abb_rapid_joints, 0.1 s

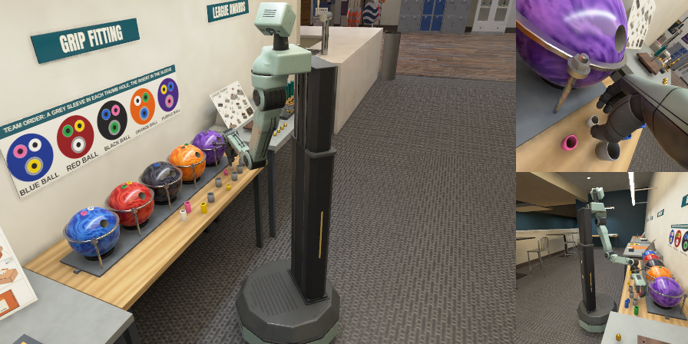R joints 82 21 76 -17 -63 29, 136 -641 49, 0 0 -100, -30 -95 0, 39, tips 19 27 149, 31 85 150, 8 85 150, -13 48 80. Torso joints 660. Base. Camera 552 1426 1100, -24 -85 -48, -96 29 -4
MoveAbsJ [81.9,20.8,76.0,-16.7,-63.4,28.7], vmax, fine, tool0;
g_MoveTo 38.9;
Set_thumb [19.3,27.0,149.2];
Set_index [30.6,84.8,149.6];
Set_middle [8.1,85.4,150.0];
Set_ring [-13.3,48.4,79.6];
Set_torso [659.6];
Set_base [0.0,0.0,0.0];

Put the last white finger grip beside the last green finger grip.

MoveAbsJ [81.9,20.8,75.4,-16.9,-62.8,28.9], vmax, fine, tool0;
g_MoveTo 37.2;
Set_thumb [19.3,30.1,149.2];
Set_index [30.6,83.8,150.0];
Set_middle [8.1,83.4,150.0];
Set_ring [-13.2,48.4,79.7];
